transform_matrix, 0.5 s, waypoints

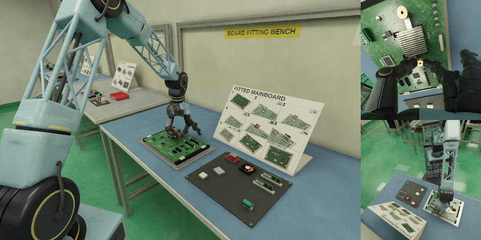R 730 -77 53, 0 0 -100, 62 -78 0, 10, tips 0 -19 175, 30 100 174, 0 14 177, -30 100 174. Base. Camera -104 -378 527, 86 30 -41, 31 -95 -5
matrix: 0.782 0.623 0.003 0.730 0.623 -0.782 -0.002 -0.077 0.002 0.003 -1.000 0.053; gripper: 0.010; thumb: 0.000 -0.019 0.175; index: 0.030 0.100 0.174; middle: 0.000 0.014 0.177; ring: -0.030 0.100 0.174
base: 0.000 0.000 0.000

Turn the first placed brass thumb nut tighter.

matrix: 0.835 0.550 0.003 0.730 0.550 -0.835 -0.002 -0.077 0.001 0.003 -1.000 0.053; gripper: 0.000; thumb: 0.000 -0.018 0.174; index: 0.030 0.096 0.176; middle: 0.000 0.010 0.176; ring: -0.030 0.099 0.175
